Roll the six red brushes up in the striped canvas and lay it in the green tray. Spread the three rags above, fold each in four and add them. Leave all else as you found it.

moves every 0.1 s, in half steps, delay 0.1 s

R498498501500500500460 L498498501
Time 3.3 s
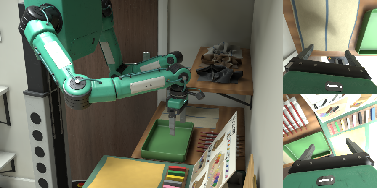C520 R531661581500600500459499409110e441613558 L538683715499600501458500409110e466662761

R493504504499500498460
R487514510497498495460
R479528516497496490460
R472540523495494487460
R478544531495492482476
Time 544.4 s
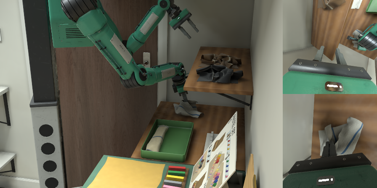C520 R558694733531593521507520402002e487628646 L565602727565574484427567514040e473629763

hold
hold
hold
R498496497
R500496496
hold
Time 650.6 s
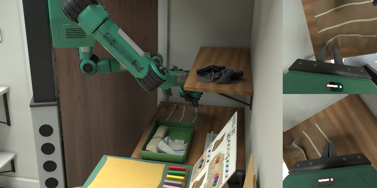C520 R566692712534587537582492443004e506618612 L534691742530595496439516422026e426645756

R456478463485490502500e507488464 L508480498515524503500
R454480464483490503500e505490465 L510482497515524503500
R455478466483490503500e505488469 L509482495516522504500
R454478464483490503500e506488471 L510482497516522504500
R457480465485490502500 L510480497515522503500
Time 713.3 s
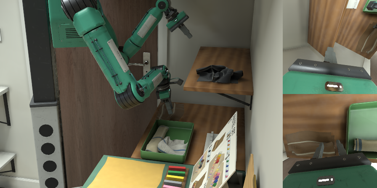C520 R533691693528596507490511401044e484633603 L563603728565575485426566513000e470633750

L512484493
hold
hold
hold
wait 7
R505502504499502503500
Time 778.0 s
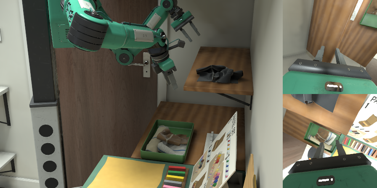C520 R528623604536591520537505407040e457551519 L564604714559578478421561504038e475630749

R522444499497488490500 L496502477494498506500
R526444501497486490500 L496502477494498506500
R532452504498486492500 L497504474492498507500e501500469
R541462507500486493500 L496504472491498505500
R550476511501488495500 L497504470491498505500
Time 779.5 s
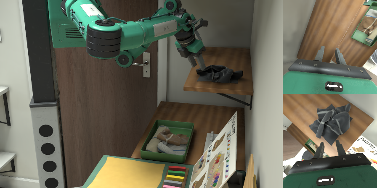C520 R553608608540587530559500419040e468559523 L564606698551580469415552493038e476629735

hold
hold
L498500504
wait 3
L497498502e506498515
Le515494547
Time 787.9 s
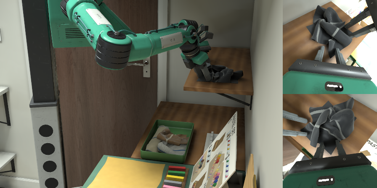C520 R560621612543586527553500415040e474568527 L565621637529572437409500459038e490617734

hold
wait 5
R499504503499500503497 L498504501502498499497
hold
R498504501500500500497 L498504501500500500497
hold
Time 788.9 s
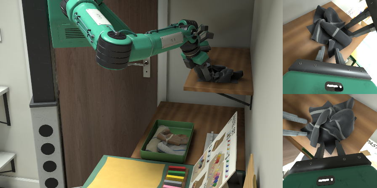C520 R560621612542586527553500415035e475569528 L565621637529572437409500459032e490617734

R498504501500500500497 L499504503502500499497
hold
R499504503501500502497 L501504502502500499497
hold
R498504504498500501497 L499504503500500500497
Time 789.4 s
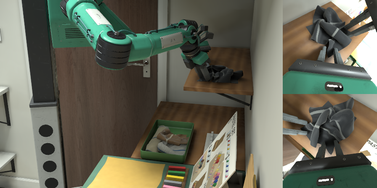C520 R560621612542586527553500415029e475569528 L565621637529572437409501459027e490617734

hold
R497504502501500502497 L500504504500498500497
hold
R498504501500500500497 L499504503503500501497
hold
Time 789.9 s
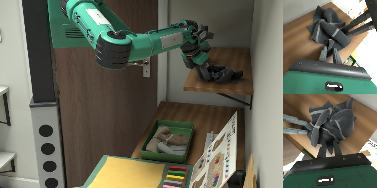C520 R560621612543586527553500415021e474569528 L565621637529572437409500459018e490618734

R499504503498500501497 L499504503502500499497
hold
R498504504501500502497 L500504504500500500497
hold
R498504501500500500497 L499504503501498502497
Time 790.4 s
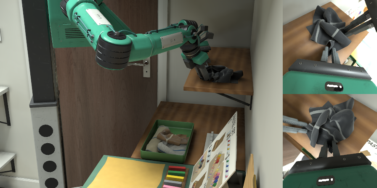C520 R560621612542586527553500415016e475569528 L565621637529572436409501459013e490618734

L499504503
R497504502498500501497 L499504503502500499497
hold
R498504504501500502497 L499504503500500500497
hold
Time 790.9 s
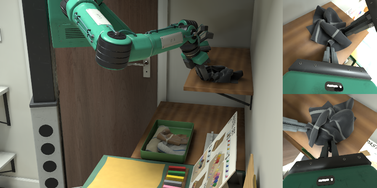C520 R560621612543586527553500415006e475569528 L565621637529572437409501459002e490618734

R498504501500500500497
hold
hold
L499504503503500501507
hold
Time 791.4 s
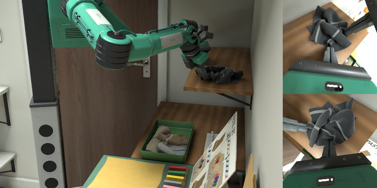C520 R560620612543586527553500415002e474569528 L565621637529572437409501459002e490617734

hold
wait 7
R495494503499502503497 L499494505500498500504
R493484504500502500500 L497484511
R491468505 L493470516
R486458503501500497504 L489458520
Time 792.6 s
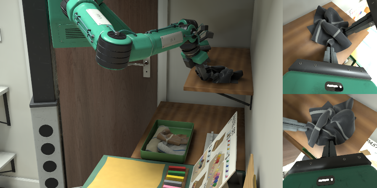C520 R559619612543586527553500415002e474568527 L565619638529572437409501458002e491617735

R484452504 L487454521
R485454506501500497500 L489456520500498500500
R487456510502502499500 L492458523
R489458513503502498500 L494460526
R489462518502502496500 L493462532500498500500
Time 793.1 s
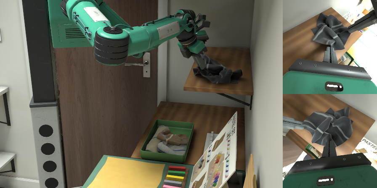C520 R556607613545585527552500414002e473564526 L563608643530572438410501457002e493615738

R489466520 L491464533501496497500
R489468525502500496500 L491468537501496497500
R490470527502502496500 L493472541501496497500
R492472530501502495500 L494474542501496497500
R493472532501502495500 L495474540501496497500
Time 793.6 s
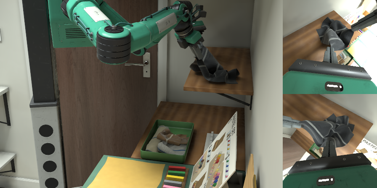C520 R554599618548583528550501414002e476565527 L562600652533572439411503454002e494614744

R492472530502502496500 L495474540499496498500
R490474531502502496500 L493472541499496498500
R490474531502502496500e522506510 L492474542501494497500
R490472531502500496500e527500515 L492474542
R490472531502500496500 L493474541501496497500
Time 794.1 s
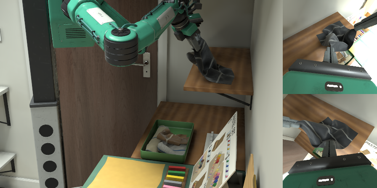C520 R553592626551581529549500413002e482566530 L561593663538571441413505451002e494613750

R492472530502502496500 L496474541501496497500
R492474530502502496500 L496472541501496497500
R490474531501502495500 L494472542502496499500
R491472533501502495500 L492474542502494499500e499496514
R492474530502502496500 L492474539499494498500
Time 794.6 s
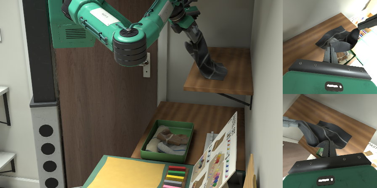C520 R551586634555578530548500412002e489568535 L560587673541571443415507448002e495612756

R493478525 L496480532
R494484517501500497500 L496484525501498497500
R494490510
R496496505
hold
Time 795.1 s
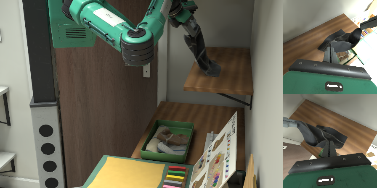C520 R550582638556577530547500412002e492568537 L560583679543571444417508445002e495611758

L497498502
hold
hold
hold
hold
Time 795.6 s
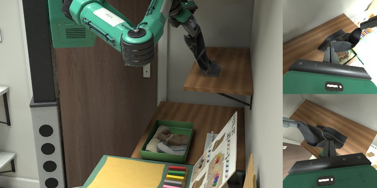C520 R550582638556577530547500412002e493568537 L560583679543571444417508445002e495611758

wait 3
Le496510477
Le487524450
L498498501e484528431
Le482526428
Le485520437
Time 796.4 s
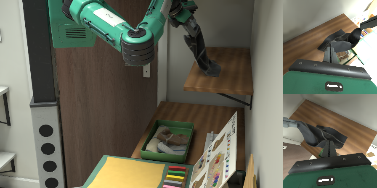C520 R550582638556577530547500412002e493568537 L560583679543571444416508446002e492617746

hold
hold
hold
hold
hold
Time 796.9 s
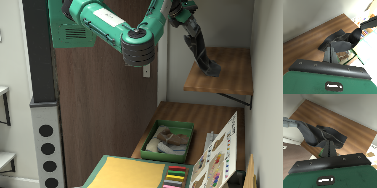C520 R550582638556577530547500412002e493569538 L560583679543571444417508445002e491618742

R494498506 L494496510500498500500
R490496515501502497500 L490496519499494498500
R486496529 L487496533501492497500
R482496538502502496500 L484496541502490496500
R482496538 L485496546502490496500
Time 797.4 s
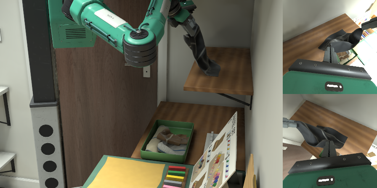C520 R549582641558576530546500411002e496571541 L558582684547570446419509442002e489619745

R481496536502502496500 L484498544501490497500
R482494533 L484498541501490497500e488506535
R481496536502502496500 L484496541502488496500e491502553
R482498538 L484496544501488495500e489500550
R482500538500502496500 L485500546500490496500
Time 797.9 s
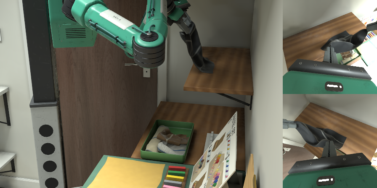C520 R545581650561573531545501411002e504574549 L555582695554570453426513434002e486621755

R484502537500502496500 L487504542501490497500
R484506537502504496500 L487506542502490496500
R487510537502504496500 L487508542501490495500
R488510539501504497500 L490512543501492495500
R488512539501504497500 L490514543502492496500
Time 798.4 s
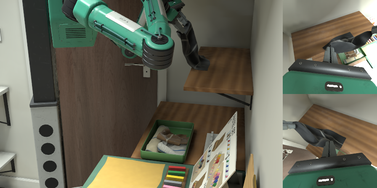C520 R541583660564571530542500409002e511579559 L552584706561568458432516428002e479624762

R489514536501504497500 L490514543502490496500
R489516536501504497500 L491516540501490495500
R489514534502506496500 L491514537501492495500
R489512529 L491512533502494496500
R491508521501502497500 L493508525502494496500
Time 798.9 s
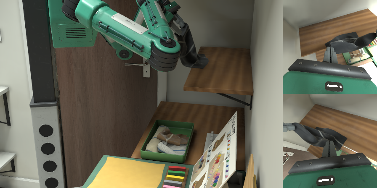C520 R539587669567569528538501408002e516584570 L550588716566566464439520424002e472627769

R495502512 L495504512
hold
hold
hold
hold
